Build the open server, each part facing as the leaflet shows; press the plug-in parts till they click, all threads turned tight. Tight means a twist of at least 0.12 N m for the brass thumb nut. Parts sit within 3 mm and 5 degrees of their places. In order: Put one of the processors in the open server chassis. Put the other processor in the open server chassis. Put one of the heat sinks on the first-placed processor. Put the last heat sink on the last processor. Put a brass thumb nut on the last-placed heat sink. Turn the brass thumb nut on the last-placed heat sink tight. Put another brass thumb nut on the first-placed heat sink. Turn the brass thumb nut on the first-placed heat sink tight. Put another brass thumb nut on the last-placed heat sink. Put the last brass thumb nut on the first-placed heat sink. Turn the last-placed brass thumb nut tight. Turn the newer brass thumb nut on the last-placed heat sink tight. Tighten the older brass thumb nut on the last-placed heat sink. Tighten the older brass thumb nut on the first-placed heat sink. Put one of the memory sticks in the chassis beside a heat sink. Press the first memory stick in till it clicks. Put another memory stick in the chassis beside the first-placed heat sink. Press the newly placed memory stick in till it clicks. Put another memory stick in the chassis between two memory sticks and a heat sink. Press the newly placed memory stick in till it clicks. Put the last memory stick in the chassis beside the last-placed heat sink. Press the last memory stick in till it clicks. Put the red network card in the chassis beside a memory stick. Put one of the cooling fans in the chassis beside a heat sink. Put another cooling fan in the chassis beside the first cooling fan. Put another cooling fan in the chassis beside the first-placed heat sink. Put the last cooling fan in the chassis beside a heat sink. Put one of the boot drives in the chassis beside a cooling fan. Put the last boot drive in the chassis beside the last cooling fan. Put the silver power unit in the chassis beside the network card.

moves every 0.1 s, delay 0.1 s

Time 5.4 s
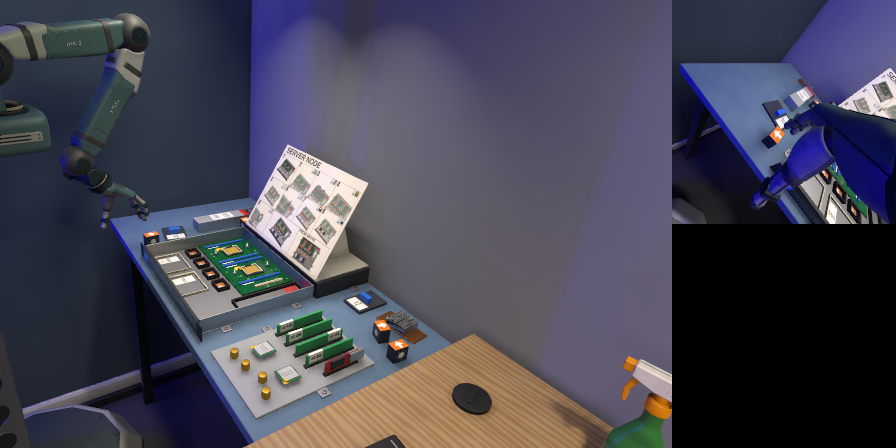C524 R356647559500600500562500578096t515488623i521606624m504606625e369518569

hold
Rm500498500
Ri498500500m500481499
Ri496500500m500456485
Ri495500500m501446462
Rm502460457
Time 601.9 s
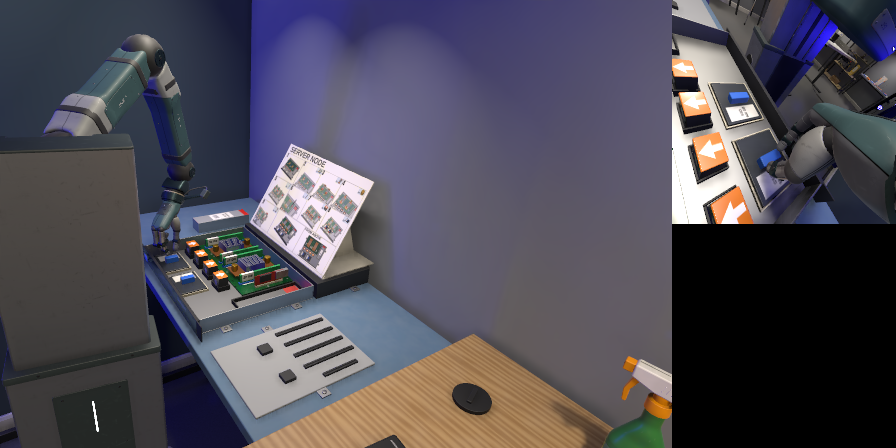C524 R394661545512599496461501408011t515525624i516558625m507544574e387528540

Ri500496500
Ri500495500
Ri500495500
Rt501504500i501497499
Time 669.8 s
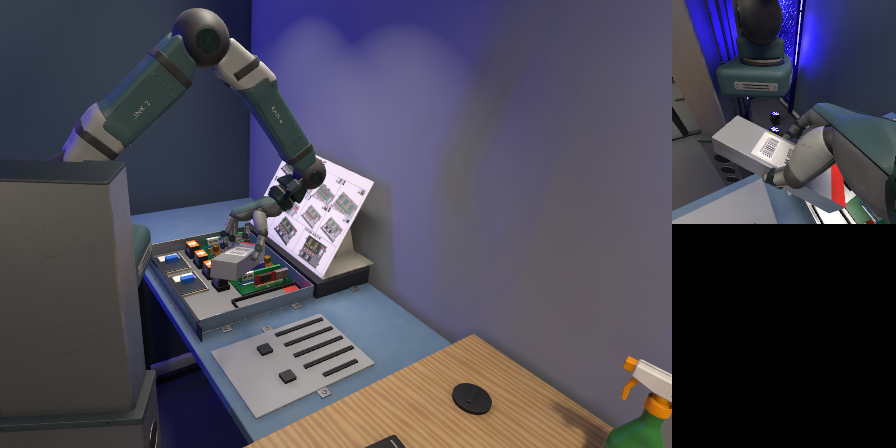C524 R459617467490579440401500517032t514514624i514577625m506545563e442511468

Rt503518497
Ri503483497
hold
Rt503517498
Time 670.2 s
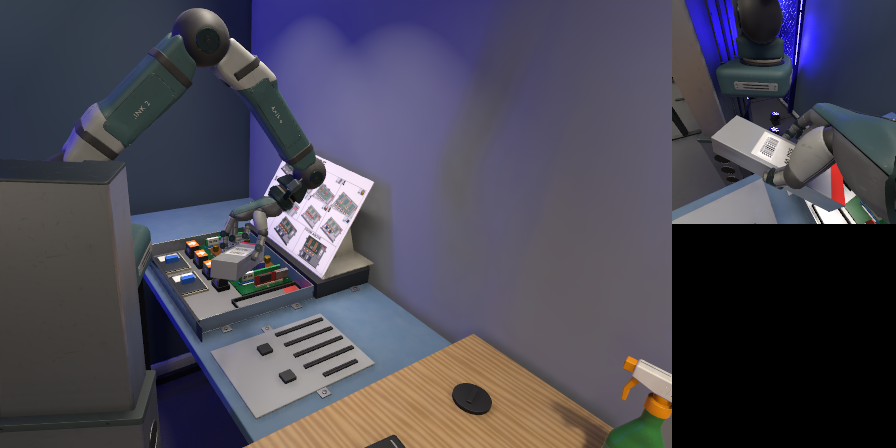C524 R459617467490579440401500517032t514514624i515577625m506545563e442511468

hold
hold
hold
hold
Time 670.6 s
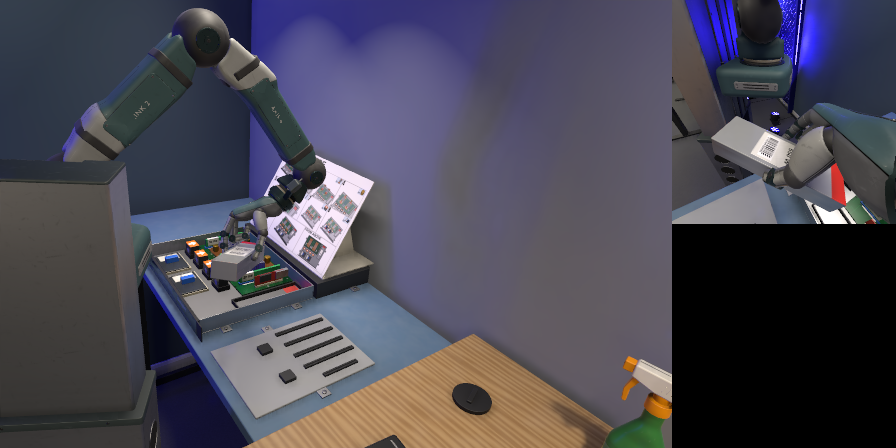C524 R459617467490579440401500517032t514514624i515577625m506545563e442511468

R504491501498503496500
R509485504497507492500
R515488507495512486500
R520495510493516481500
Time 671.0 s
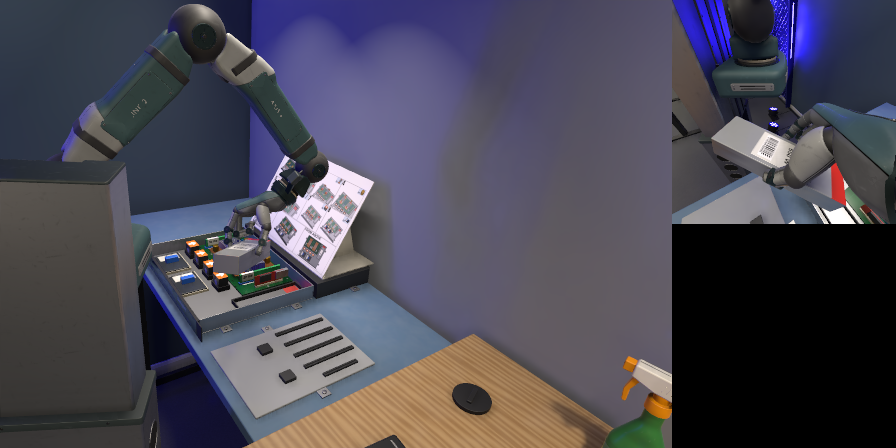C524 R463613469493577437404513526032t514514624i515577625m506545563e440509466

R523498511493519480500
R523499511494520480500
R523499511495521480500
R523499511495522481500
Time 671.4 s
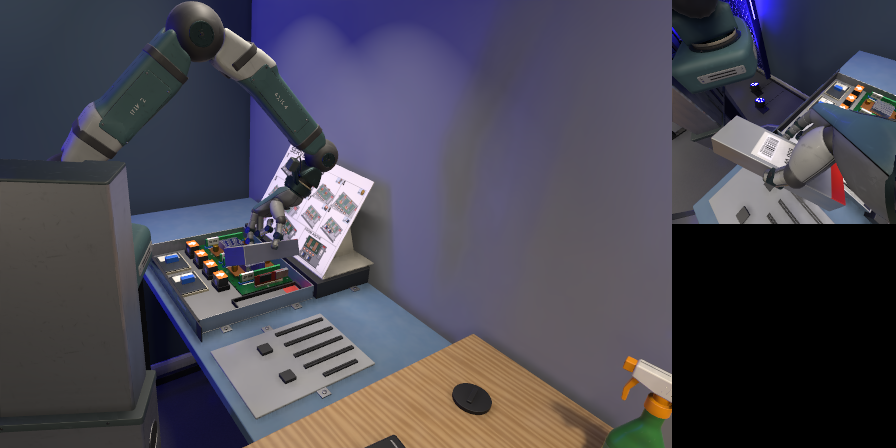C524 R474613473495571430427546551032t514514624i515578626m506545563e440509465

R524498511496523481500
R523499511497523482500
R523498510498523482500
R523498510499524483500
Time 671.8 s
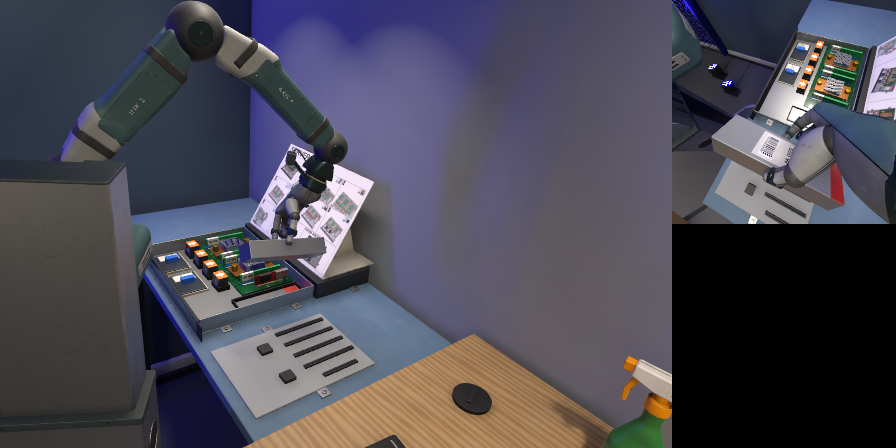C524 R483613477489569429458562567032t514515624i515578626m506545563e440508464

R523498510500524484500
R523498510501525484500
R523497510502525484500
R523497510503525485500
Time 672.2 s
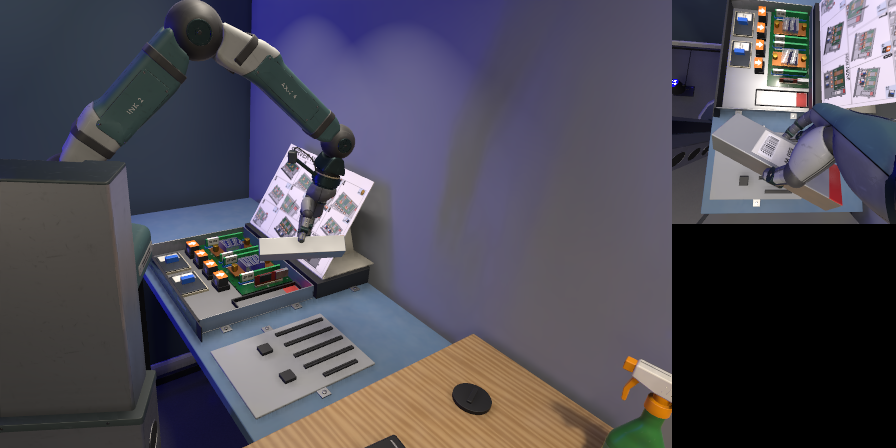C524 R493613481479573435500567574031t515515625i515578626m506545563e440508462

R523497509504525486500
R523497509505526487500
R523497508506526487500
R523497508507526487500
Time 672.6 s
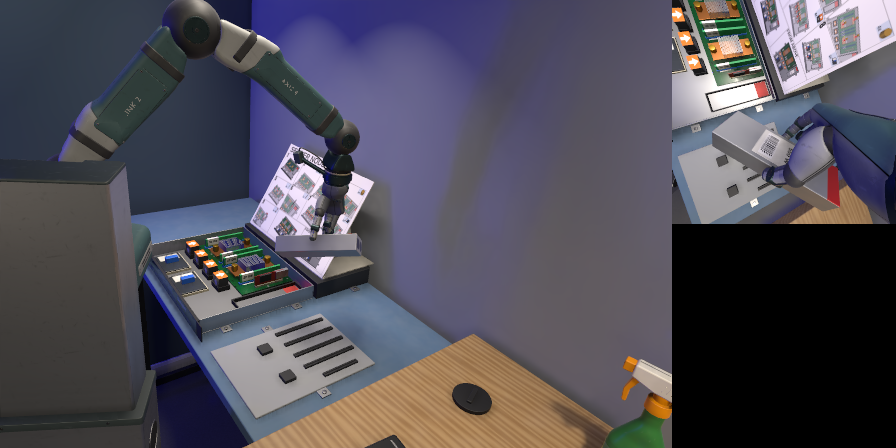C524 R503613485472581449542558570031t516515625i515578626m506545563e440507460

R523497508508525488500
R522496508509525488500
R522496507510525489500
R522496506511525489500
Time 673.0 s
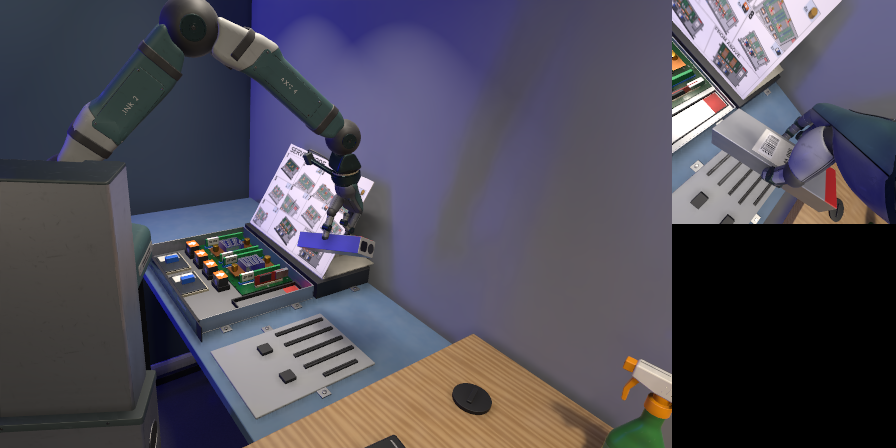C524 R513613489471591470574541553032t516515625i515578626m506545563e439506458

R523497506512525489500t500515498
R522498506513524490500
R522499506514523490500
R522502506516523490500
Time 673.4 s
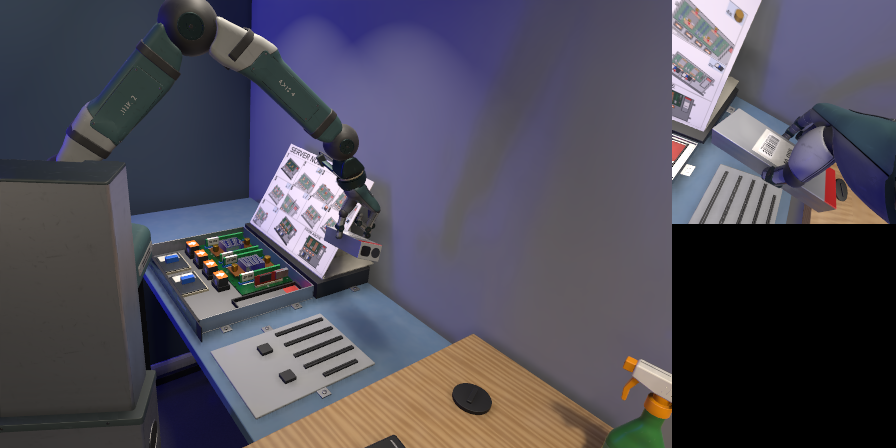C524 R523613493480598497594520528032t516515625i515578626m506545563e439506457

R521510506517523491500
R521520506517521491500
R519534505516519492500
R516545504515516494500
